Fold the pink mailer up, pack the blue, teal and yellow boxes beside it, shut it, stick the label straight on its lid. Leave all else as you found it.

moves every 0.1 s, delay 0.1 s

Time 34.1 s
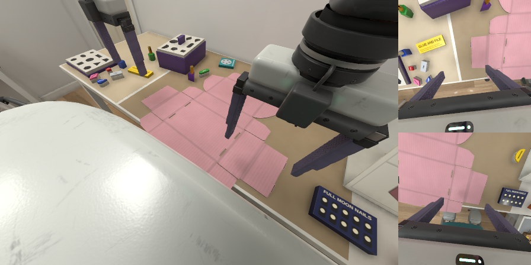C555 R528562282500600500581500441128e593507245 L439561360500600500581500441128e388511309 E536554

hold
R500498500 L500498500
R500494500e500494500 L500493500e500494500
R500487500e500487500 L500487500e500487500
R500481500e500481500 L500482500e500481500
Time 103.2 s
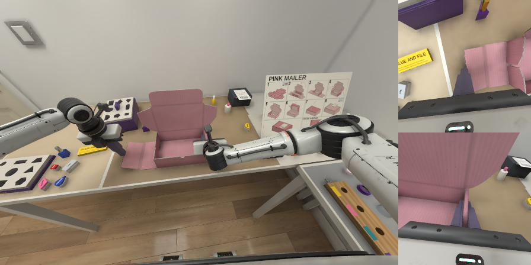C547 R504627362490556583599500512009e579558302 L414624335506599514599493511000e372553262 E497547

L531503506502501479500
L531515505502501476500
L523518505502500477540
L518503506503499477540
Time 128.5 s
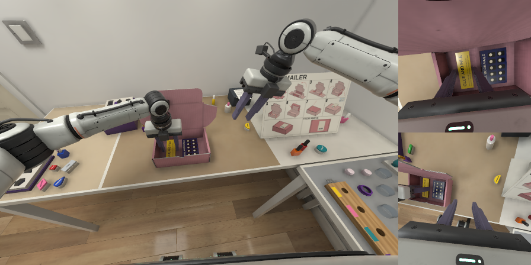C548 R537584347478597511597520512046e606535289 L465625341499600509599500511052e405555290 E497547

L497447491
L482451491501497500500
L465459492502493501500e474478488
L453467495502491502500e467481481
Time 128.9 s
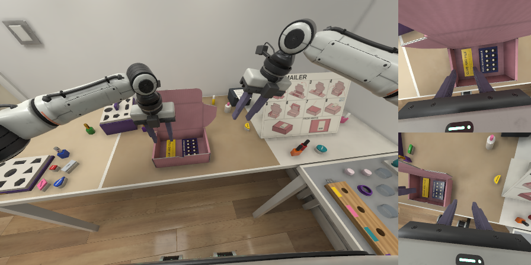C547 R537584347478597511597521512046e606535289 L459604337499599511599500515052e400547290 E497547

L447474497502490502540e469486479
L444480502502490502540e471492477
L443484508502490502540e474493477
L443489512503488502540e479493480
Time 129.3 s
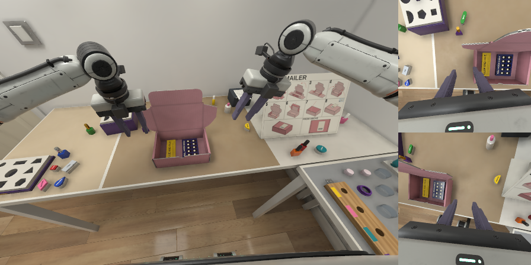C547 R537585347478597511597521513046e606535290 L433593338494599514595502531073e383541278 E497547

L443491515504487502537
L442493518504487503500
L443495519504487503500
L444496520504487503500
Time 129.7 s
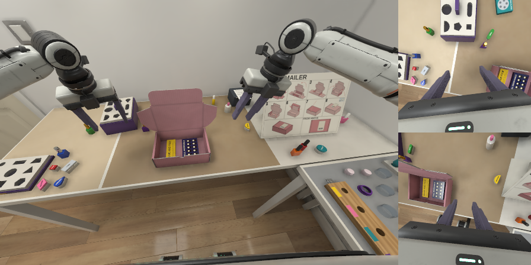C547 R537584347478597511597521513046e606535290 L411589344488598518588502547092e378539272 E497547

L443497521504488503500
L443497521504488503500e497496497
L443496521504488503500e500495500
L443496522505488503500e503496503
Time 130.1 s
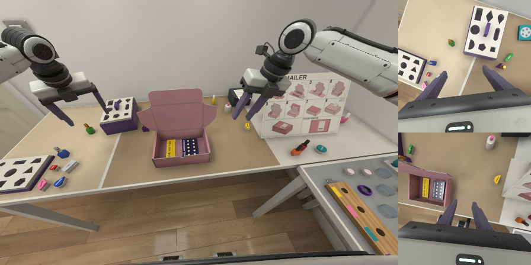C547 R537584347478597511597520513046e606535290 L383588355481596520576502565110e376537270 E497547

L446497521505488503500
L452497518504490503500
L462497514503492502500
L479498509
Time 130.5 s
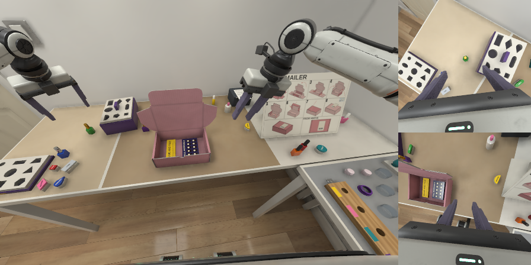C547 R537584347478597511597520512046e606535289 L363587361475595521566500575110e378536272 E497547

hold
L500499501501500501500
L500500500
B500500499
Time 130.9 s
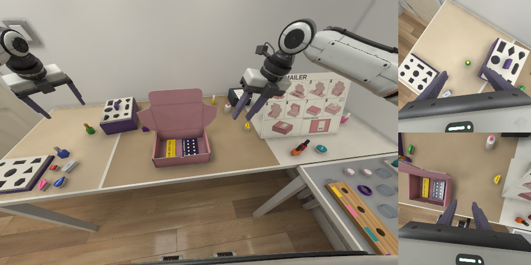C547 R537584347478597511597520513046e606535290 L360586363474594522564500577110e380536274 E497547

B504500491
B511500477
R501501501 L503501502 B518499460
L503501503 B524499447
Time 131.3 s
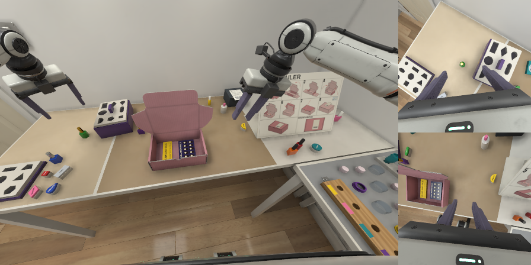C547 R537584347478597511597520513046e605535291 L360586363474594522564499577110e379536271 E497547

R502501500 B528499438
R501500500 L501499501 B530498433
L501500501 B530498433
R501500500 B528498437
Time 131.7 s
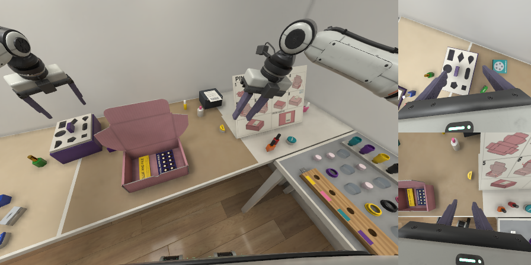C548 R537584347478597511597521513046e606535289 L361586363474594522564500576110e380536275 E497547

B524499445
B518499457
L498499498 B512499473
R499499499 B505500489
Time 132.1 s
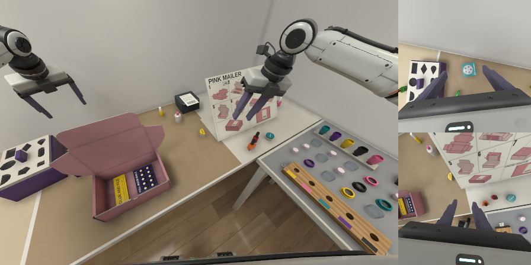C548 R537584346478597511597521513046e606535289 L360586363474594521564500577110e380536274 E497547

R498499500 L497500498
hold
R499500500
L502500501
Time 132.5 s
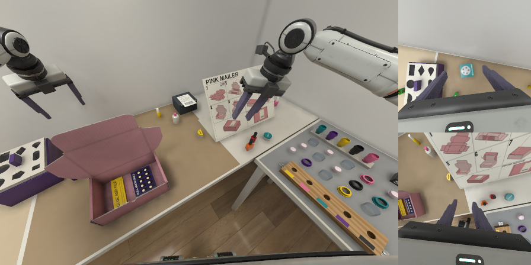C547 R537584347478597511597520513046e606535290 L360586363474594522564500577110e380536274 E497547

hold
hold
hold
hold
L500513500500500500493
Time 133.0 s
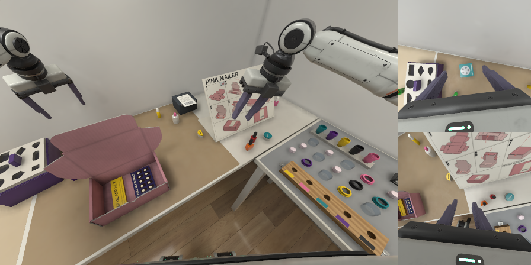C547 R537584347478597511597520513046e606535290 L360586363474594522564500577110e380536274 E497547

L500526500
L500534501
L500537501
L500539501
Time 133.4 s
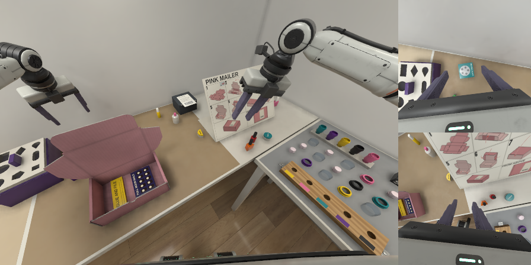C547 R537584347478597511597520513046e606535290 L360598363474594522564500577103e379540274 E497547

L499538501
L500538501
L501537500
L500535500500499500500e504511501
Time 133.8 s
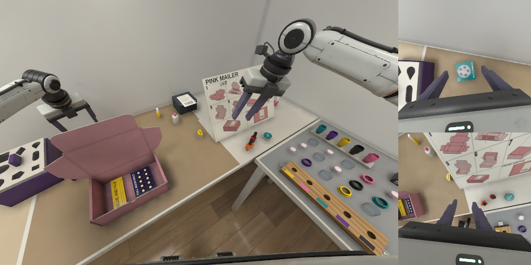C547 R537584347478597511597520513046e606535290 L360615363474594522564500577103e380547274 E497547

L499531501
L500526501
L501521500
L500512499
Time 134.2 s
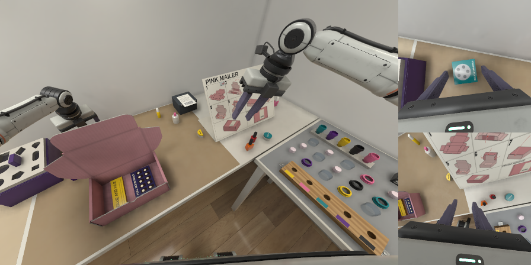C547 R537584347478597511597520512046e606535290 L360628363474594521564500577103e383552275 E497547

L500504500
hold
L500500500500500500460
hold
hold
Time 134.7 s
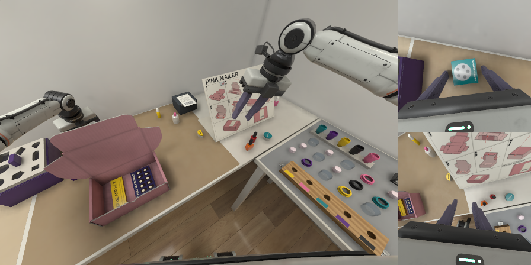C547 R537584347478597511597520512046e606535290 L360630363474594521564500577103e383554275 E497547

hold
hold
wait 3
L500498500
L500486500
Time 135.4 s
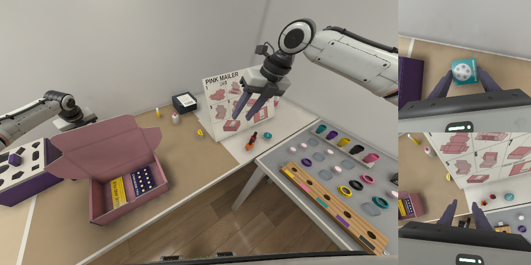C547 R537584347478597511597520513046e606535290 L360630363474594521564500577074e383554275 E497547

L500473500
L500461500
L500455500
L500453500
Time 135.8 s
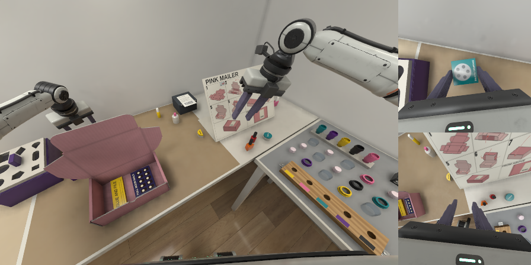C547 R537584347478597511597520513046e606535290 L360619363474594522564500577074e381550274 E497547

L500453500e498479501
L500453500e499478500
L500454500e501480502
L500460500e503484503
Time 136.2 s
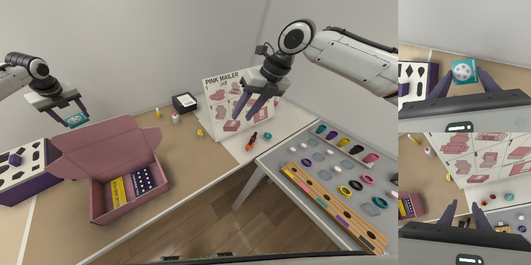C547 R537584347478597511597520513046e606535290 L360599363474594522564500577074e380541274 E497547

L501468501e504486504
L500483500
L500495500
hold
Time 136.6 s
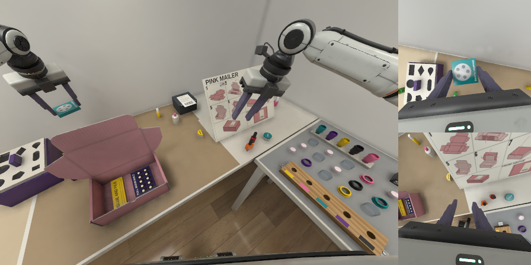C547 R537584347478597511597520513046e606535290 L360585363474594521564500577074e381536275 E497547

L500500500
B499500501
B495500509
B488500523
R499499499 L498499498 B479499538
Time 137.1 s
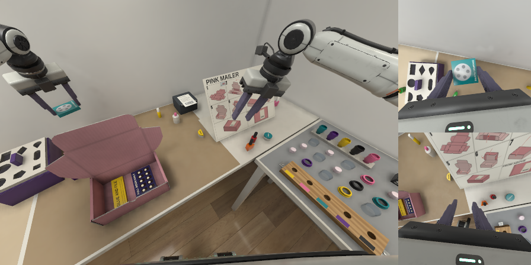C548 R537585347478597511597521512046e606535289 L360585363474594521564500577074e381536275 E497547

R498499499 B471499551
L499499498 B465498561
R499499499 L499500499 B462498567
L499500499 B462497569
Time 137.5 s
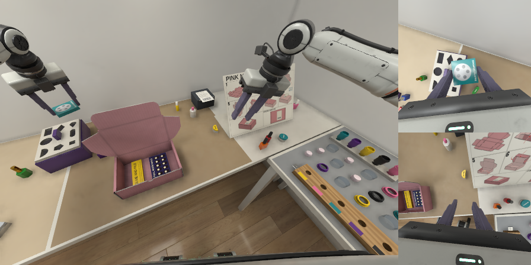C548 R537584347478597511597521513046e606535290 L360585363474594521564500577074e381536275 E497547

B464498566
B467498559
B473499549
L502500501 B481499536
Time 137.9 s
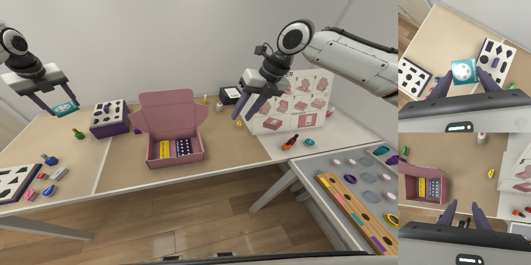C547 R537584347478597511597520513046e606535290 L359585363474594522564500577074e380536275 E497547

R501501501 B489499520
L502501502
R502501501 L502500502
hold
